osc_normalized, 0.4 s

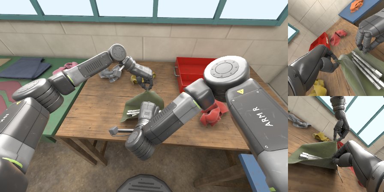R 418 17 901, 55 -7 -83, 83 -11 55, 0, tips 15 40 125, 21 50 126, 5 48 125, -12 47 122, -28 49 110. L 531 23 941, -1 -15 -99, 0 99 -15, 0, tips 13 -42 123, 16 -57 124, 7 -45 63, -10 -43 56, -22 -41 51. Base. Head 4 46. Camera 95 7 1377, 66 5 -75, 7 -100 0

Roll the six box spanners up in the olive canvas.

[0.066, -0.003, 0.090, -0.001, 0.005, 0.000, 1.00, 0.000, 0.000, 0.000, 0.000, 0.000, 0.000, 0.000, 0.000, 0.000, 0.000, 0.000, 0.000, 0.000, 0.000, 0.000, 0.035, -0.018, -0.058, -0.022, -0.012, -0.014, 1.00, 0.000, 0.000, 0.000, 0.000, 0.000, 0.000, 0.000, 0.000, 0.000, 0.000, 0.000, 0.000, 0.000, 0.000, 0.000, 0.000, 0.000, 0.000, 0.000, 0.000]
